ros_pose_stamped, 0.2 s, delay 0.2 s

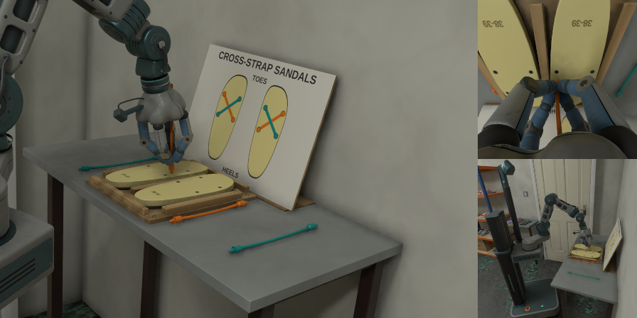R 583 -106 75, 23 -15 -96, 95 25 19, 6, tips 0 -11 158, 13 0 158, 0 13 158, -13 0 158. Base. Camera -614 -606 490, 92 26 -30, 30 -95 10
pose: {position: {x: 0.5833, y: -0.1064, z: 0.0748}, orientation: {x: 0.614, y: 0.777, z: 0.015, w: 0.139}}
gripper: {position: 0.0057}
thumb: {thumb_x: 0.0000, thumb_y: -0.0114, thumb_z: 0.1582}
index: {index_x: 0.0128, index_y: 0.0000, index_z: 0.1581}
middle: {middle_x: 0.0000, middle_y: 0.0133, middle_z: 0.1584}
ring: {ring_x: -0.0133, ring_y: 0.0000, ring_z: 0.1585}
base: {forward: 0.0000, left: 0.0000, turn_left: 0.000}

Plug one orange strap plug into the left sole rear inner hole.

pose: {position: {x: 0.5650, y: -0.0983, z: 0.0756}, orientation: {x: 0.614, y: 0.777, z: 0.015, w: 0.139}}
gripper: {position: 0.0000}
thumb: {thumb_x: 0.0000, thumb_y: -0.0107, thumb_z: 0.1579}
index: {index_x: 0.0110, index_y: 0.0000, index_z: 0.1575}
middle: {middle_x: 0.0000, middle_y: 0.0082, middle_z: 0.1564}
ring: {ring_x: -0.0082, ring_y: 0.0000, ring_z: 0.1564}
